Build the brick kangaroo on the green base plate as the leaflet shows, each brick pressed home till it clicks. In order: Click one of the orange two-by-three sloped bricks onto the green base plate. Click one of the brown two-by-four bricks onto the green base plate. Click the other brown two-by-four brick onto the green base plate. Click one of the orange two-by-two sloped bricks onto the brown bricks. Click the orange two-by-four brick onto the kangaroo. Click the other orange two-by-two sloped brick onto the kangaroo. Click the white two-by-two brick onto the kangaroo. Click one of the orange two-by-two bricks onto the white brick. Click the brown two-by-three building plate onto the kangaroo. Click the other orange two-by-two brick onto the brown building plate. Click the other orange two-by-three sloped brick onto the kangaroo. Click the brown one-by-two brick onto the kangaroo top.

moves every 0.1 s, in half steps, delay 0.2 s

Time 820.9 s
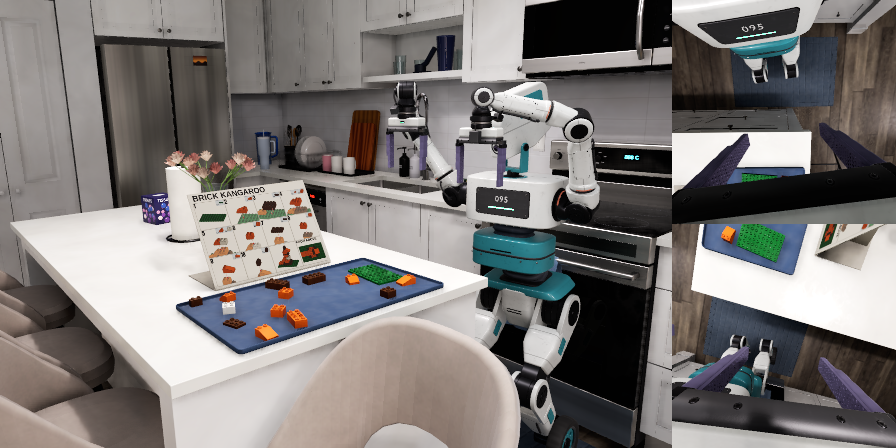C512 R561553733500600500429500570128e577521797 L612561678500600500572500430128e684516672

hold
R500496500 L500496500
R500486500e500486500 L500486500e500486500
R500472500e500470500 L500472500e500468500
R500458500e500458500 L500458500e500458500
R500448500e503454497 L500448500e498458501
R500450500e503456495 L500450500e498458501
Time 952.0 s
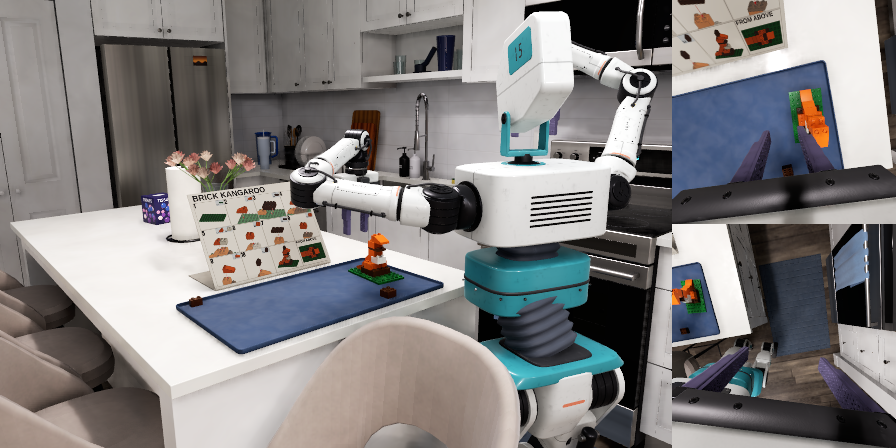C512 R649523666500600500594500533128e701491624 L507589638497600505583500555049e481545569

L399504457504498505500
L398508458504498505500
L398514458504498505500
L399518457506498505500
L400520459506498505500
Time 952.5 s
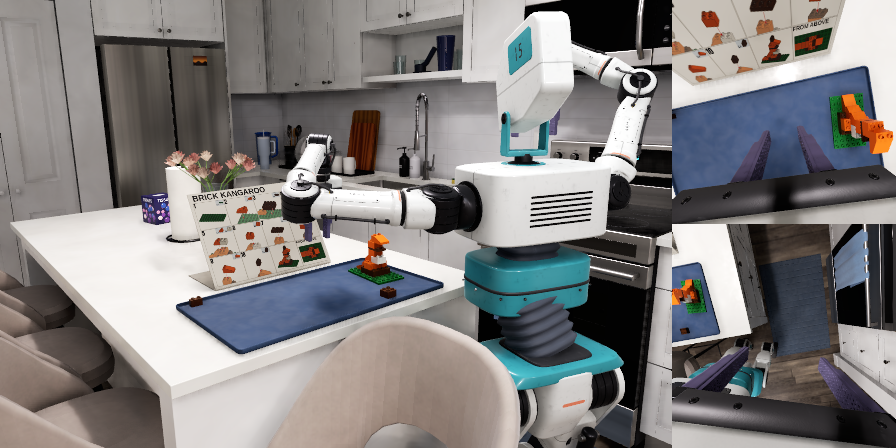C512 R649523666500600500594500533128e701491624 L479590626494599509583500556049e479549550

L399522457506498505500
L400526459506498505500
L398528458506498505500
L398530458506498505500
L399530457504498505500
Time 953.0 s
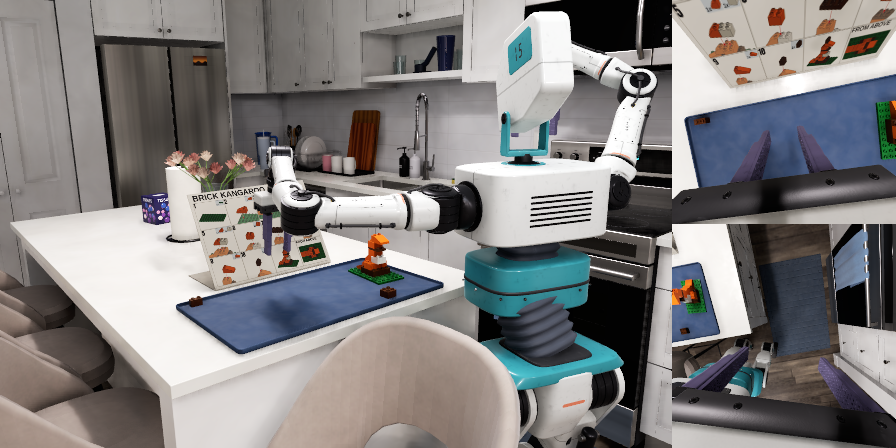C512 R649523666500600500594500533128e701491624 L452597615491599514582499557049e480552537

L400532459504498505500
L400532459506498507500
L398532459506498507500
L400530459506498505500
L405528462506500505500
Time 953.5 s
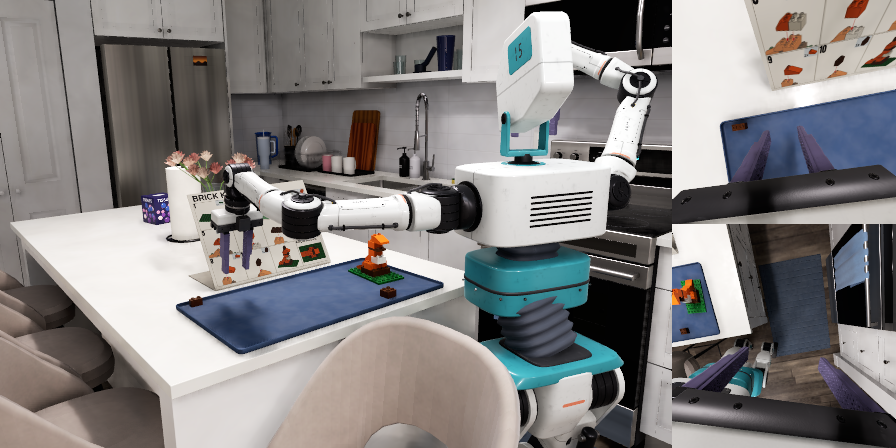C512 R649523666500600500594500533128e701491624 L424606603487597519581500559049e481554534

Re500500500 L415526467504500505500e495496531
L437524477504498505500
L459520487
L481520493
L494514500
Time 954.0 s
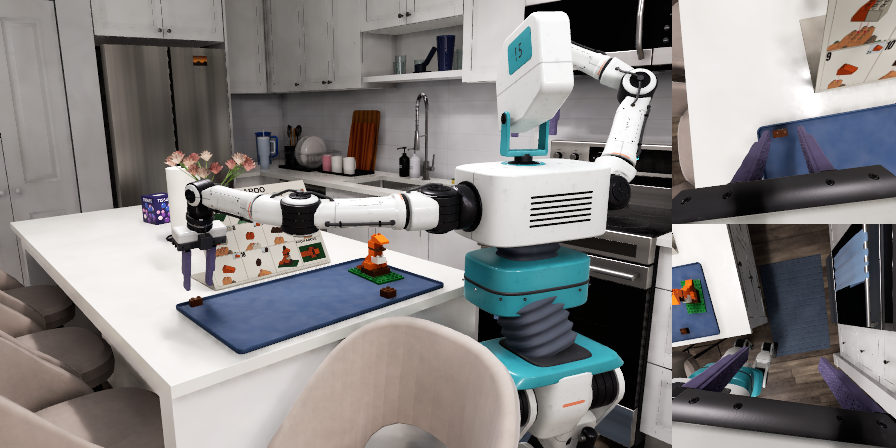C512 R649523666500600500594500533128e701491624 L404613595484596522581500559049e479553542

L499510502
L501506502
hold
hold
hold
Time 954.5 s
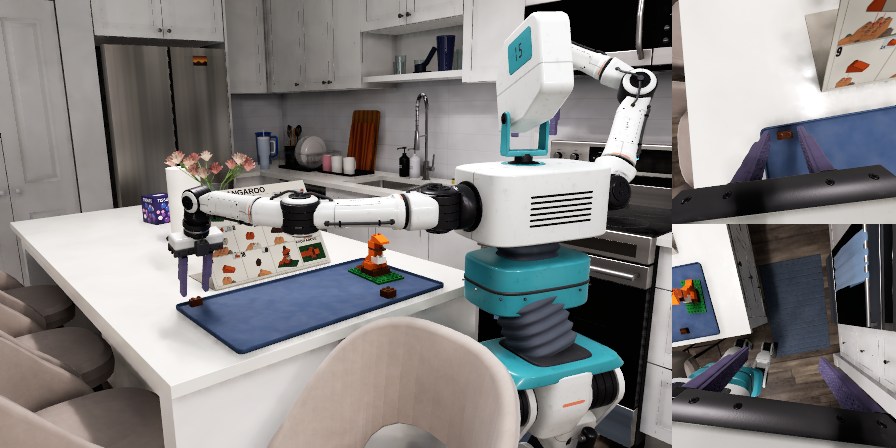C512 R649523666500600500594500533128e701491624 L403615595483596522580500559049e479554542

L500514500
L502528499
L502530499
L502522501500500500460
L501514502500500500460
L500506500500500500460
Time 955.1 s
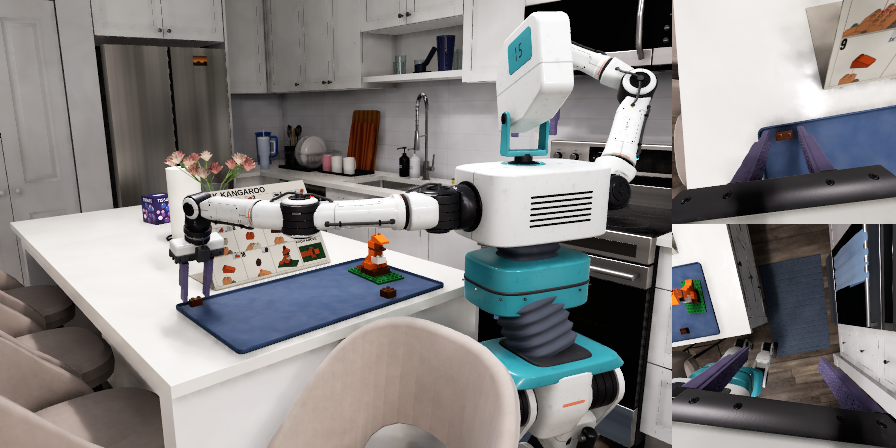C512 R649523666500600500594500533128e701491624 L403621594484596522580500559049e479555541

hold
L500500500500500500460
L500500500500500500469
hold
hold
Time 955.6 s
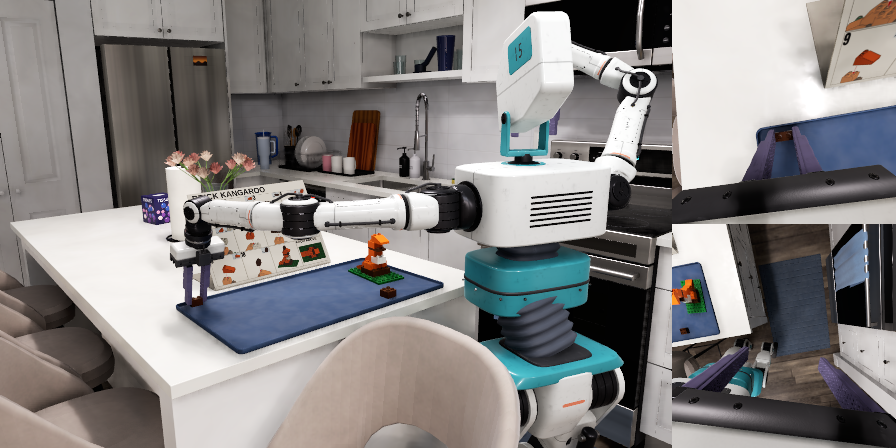C512 R649523666500600500594500533128e701491624 L403622595483596522580500559030e479555541

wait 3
L504492501
L510482505
L526466511
L544454520
L565442529
L581436534499502498500
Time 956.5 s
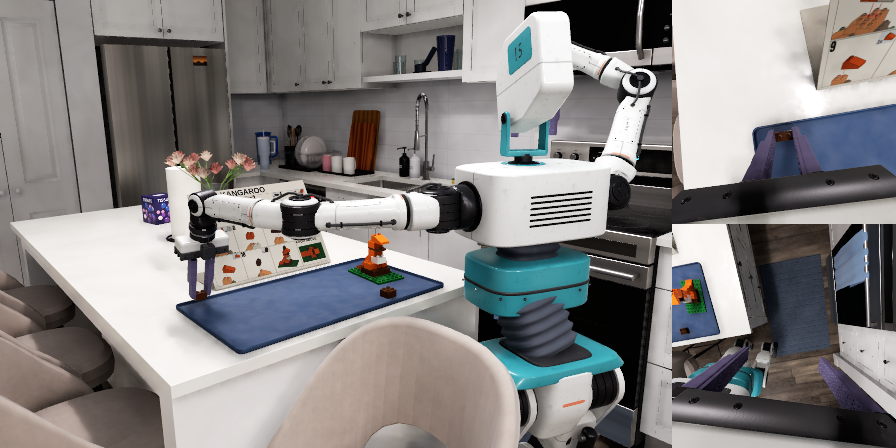C512 R649523666500600500594500533128e701491624 L409615597483596522580501559030e480554537

L589430538
L591430540501502498500
L592432542501502498500
L591436540499502498500
L594444541
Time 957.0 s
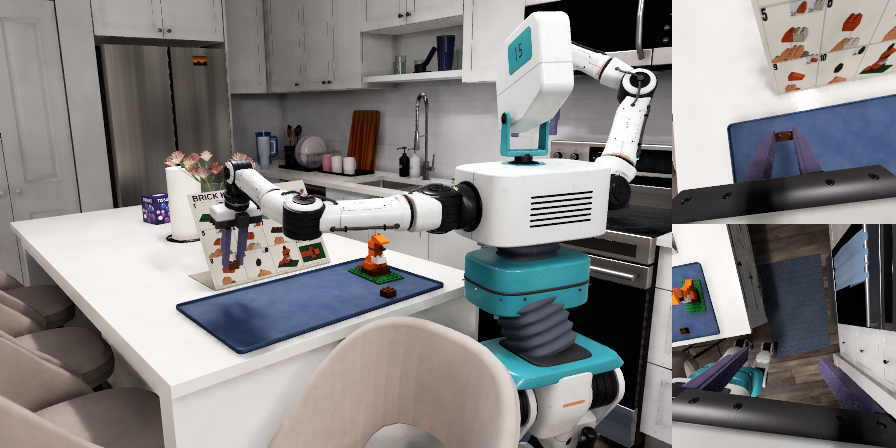C512 R649523666500600500594500533128e701491624 L432597607483596523581500559030e482553530

L594456543499502498500
L592470543
L592484542
L591494540499502498500
L592498542499504498500
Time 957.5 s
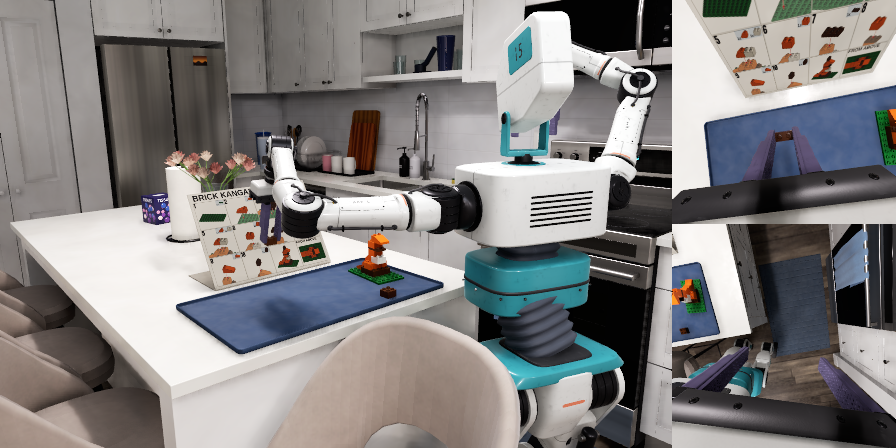C512 R649523666500600500594500533128e701491624 L457586618483596522582501558030e480552535

L592500542e495488533
L591502540e496486537
L591500540501502498500e496488543
L592500542e496490551
L592500542e499484559
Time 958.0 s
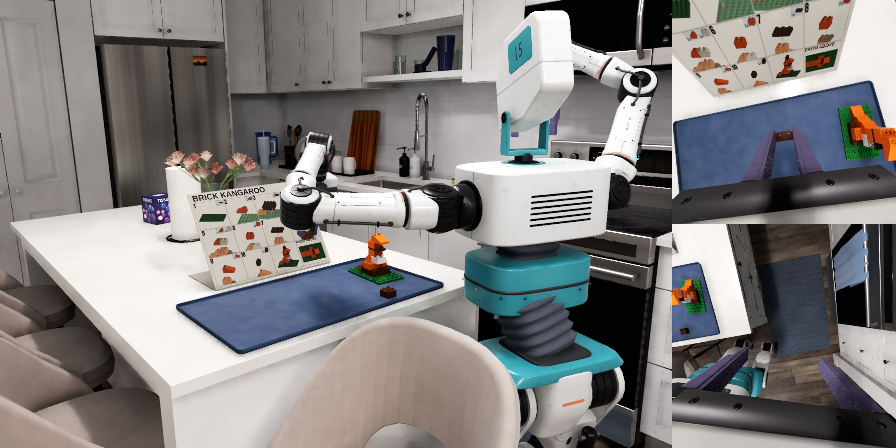C512 R649523666500600500594500533128e701491624 L483586629484596523583500556030e479549545

L591500540500502500500
L591500540
L591502540499502498500
L591500540
L589500538502502499500
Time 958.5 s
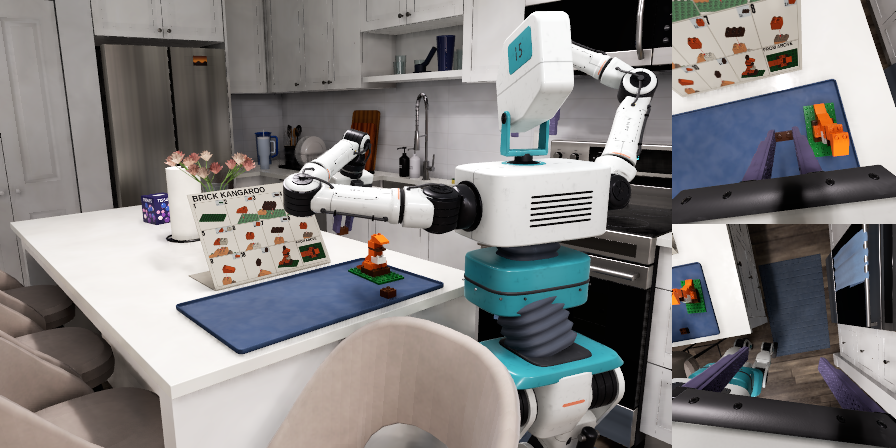C512 R649523666500600500594500533128e701490624 L508586639484596523583501555030e480545564

L579500535502502499500e522480567
L565502531
L544502520
L526502511
L512502505500502500500
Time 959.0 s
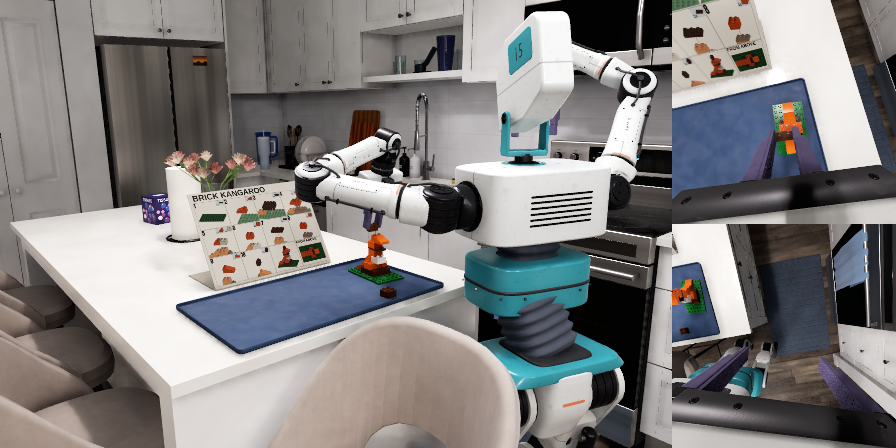C512 R649523666500600500594500533128e701491624 L527586648485596523584500554030e486541581

L502502501
L498504501
hold
hold
hold
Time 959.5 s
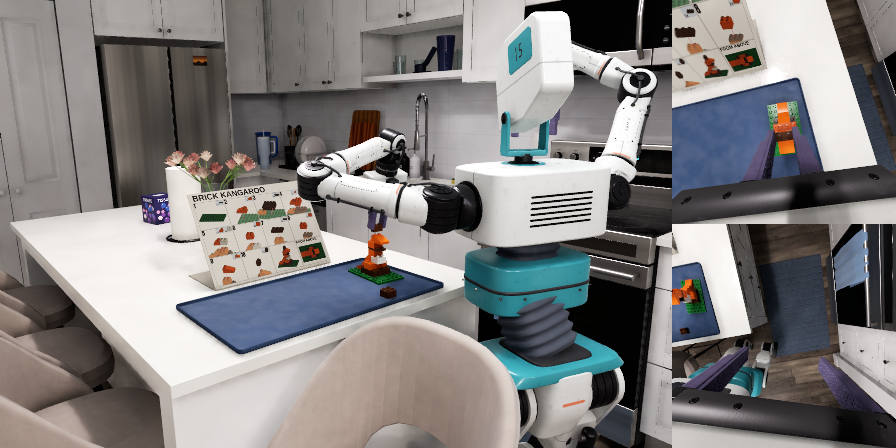C512 R649523666500600500594500533128e701491624 L528587649485596523584500554030e486541582

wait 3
L502502499
L502506499
L502508499
L499506498
L499506498
L500508500
L500510500
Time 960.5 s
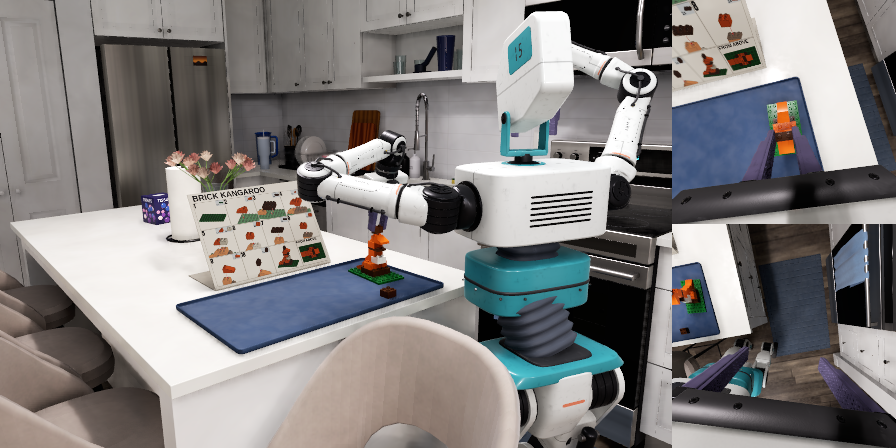C512 R649523666500600500594500533128e701491624 L528588648485596523584500554030e486542582

L500512500
L500516500
L500520500
L500520500497500497500
hold
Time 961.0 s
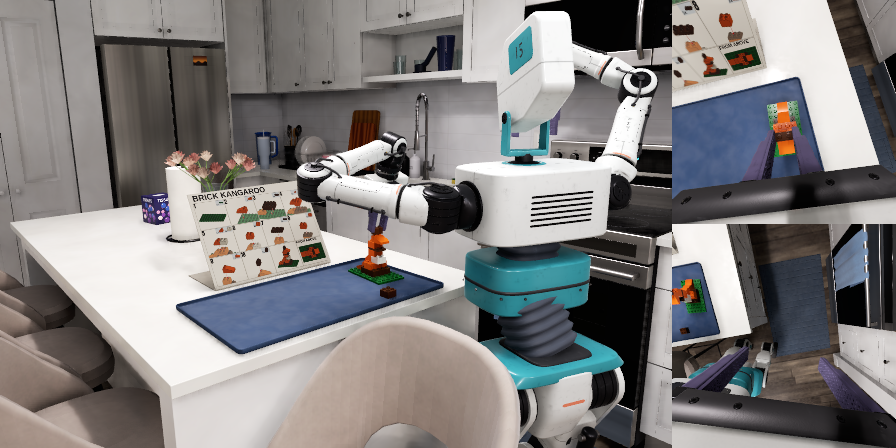C512 R649523665500600500594500533128e701490624 L529589648484596524584500554030e486542582

hold
L500510500498500499500
L500500500500500500500
L500498500
L500498500499500498500
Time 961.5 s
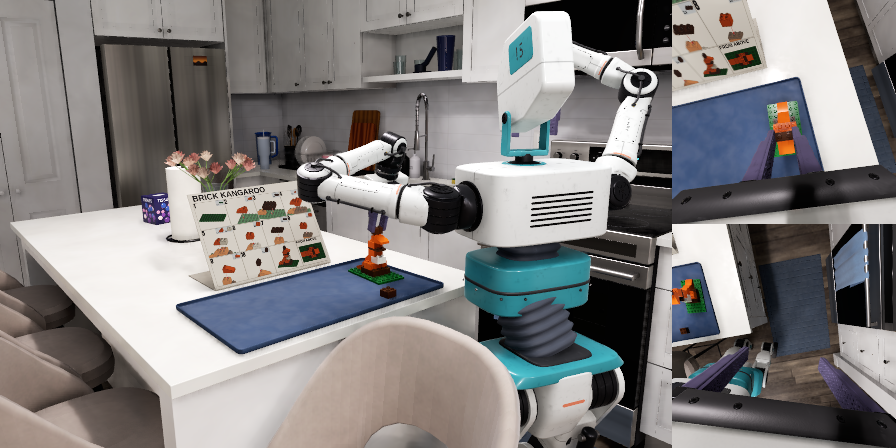C512 R649523666500600500594500533128e701491624 L528589648484596524584500554030e486542582

hold
hold
L499502502
L498504501
L500508500
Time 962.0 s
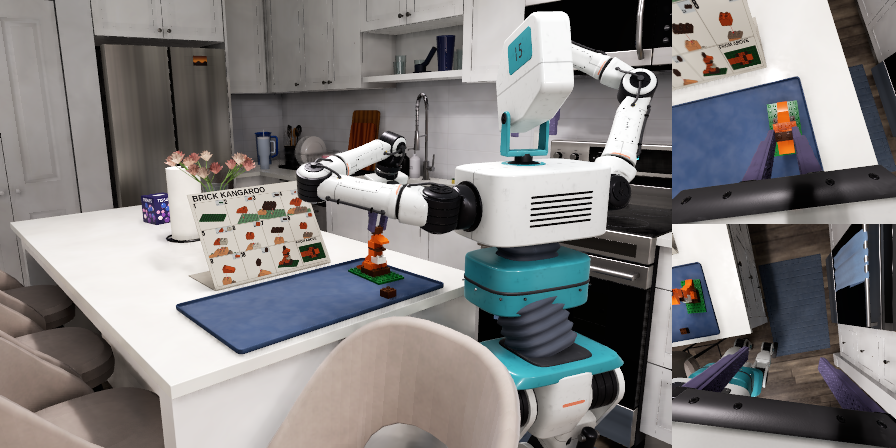C512 R649523666500600500594500533128e701491624 L528589648485596524584500554030e486542582

L500510500
L500514500498500499500
L500516500
hold
hold
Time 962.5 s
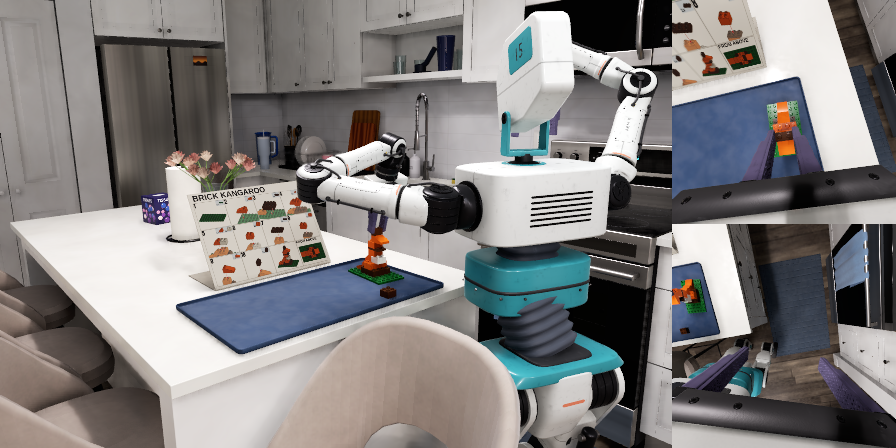C512 R649523665500600500594500533128e701490624 L528590648485596523584500554030e486543582

L500506500
L500500500500500500513
hold
hold
hold
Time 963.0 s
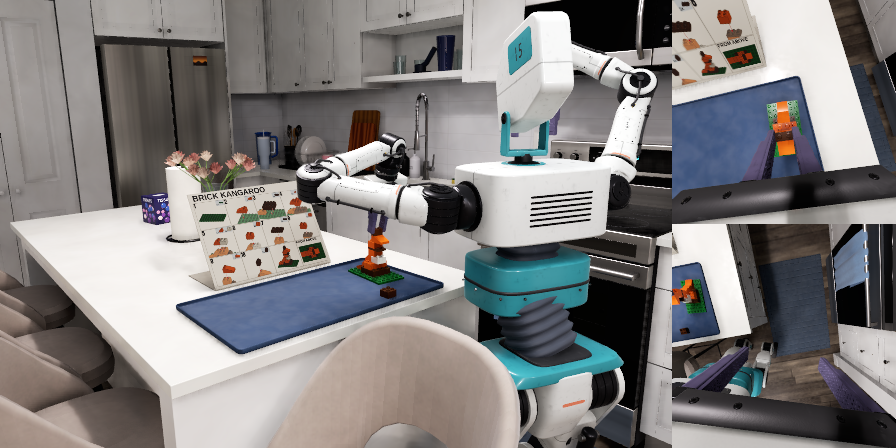C512 R649523666500600500594500533128e701491624 L528590648485596523584500554030e486543582

hold
hold
L500498500
L500488500
L502474499
L502458493
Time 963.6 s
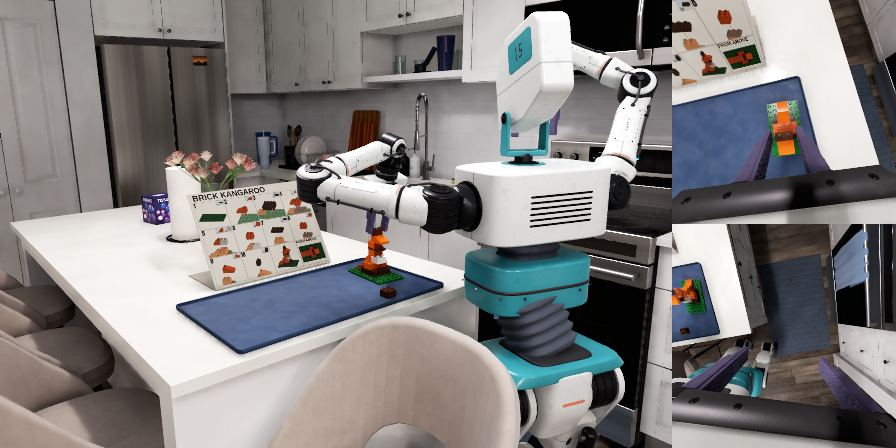C512 R649523666500600500594500533128e701491624 L528589648485596523584500554043e486542582

L504446480500500500540e504470493
L513440452500500500540e500454473
L522442427500500500540e499444456
L525454415500500500539e498452451
L523470418e496472457
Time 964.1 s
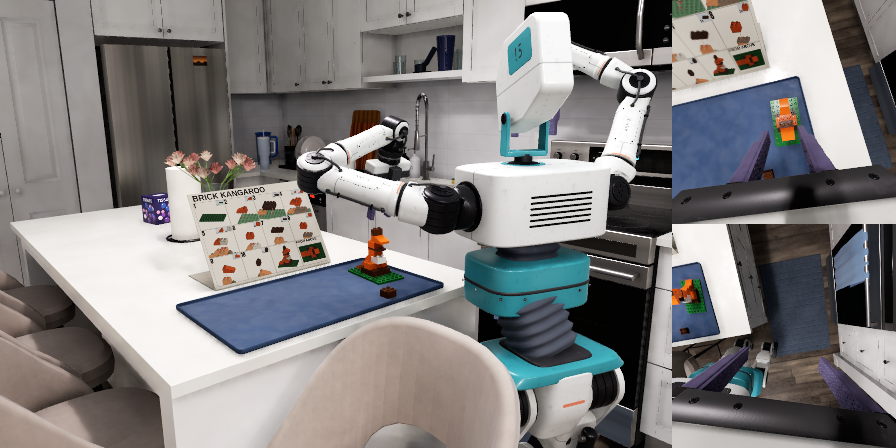C512 R649523666500600500594500533128e700491624 L531575639485596524584500554073e486533577

L516488441e496490474
L507500469e498498488
L505504488
L501502498
hold
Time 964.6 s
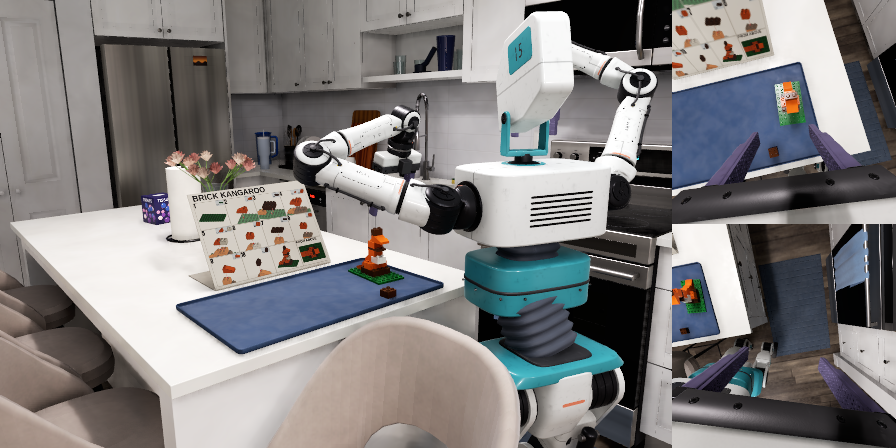C512 R649523666500600500594500533128e701491624 L535571626485596524584500554090e485529570

hold
hold
hold
hold
hold
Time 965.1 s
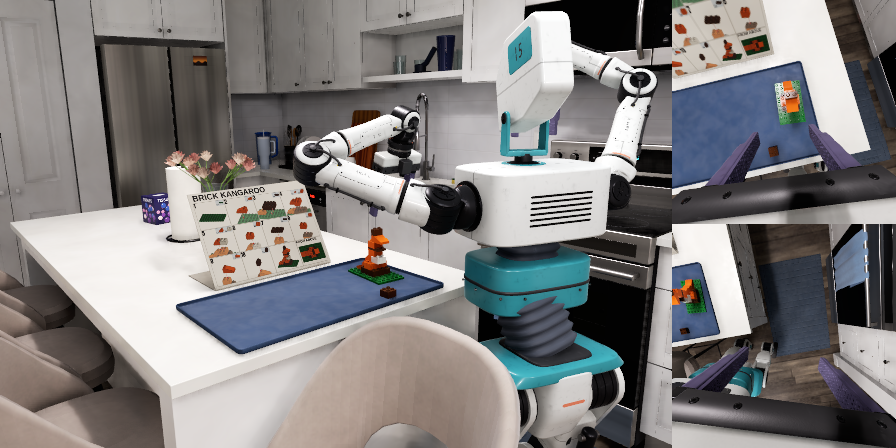C512 R649523666500600500594500533128e701490624 L535571626485596524584500554090e485529570

hold
hold
hold
hold
hold
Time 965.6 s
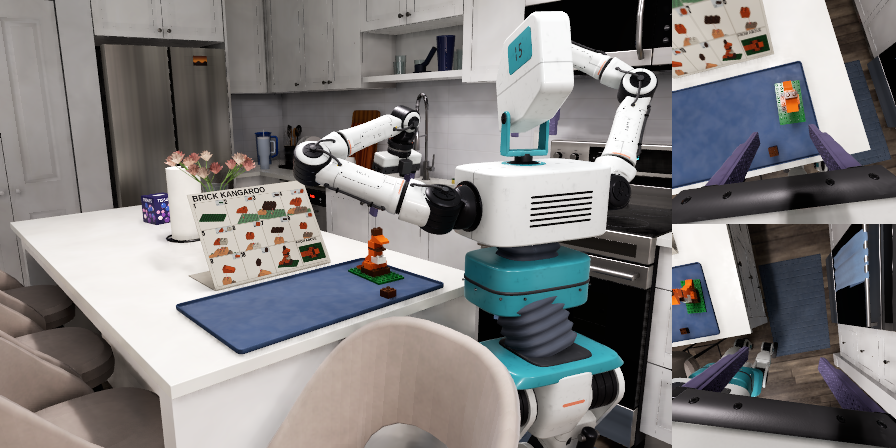C512 R649523666500600500594500533128e701490624 L535571626485596524584500554090e485529570

done
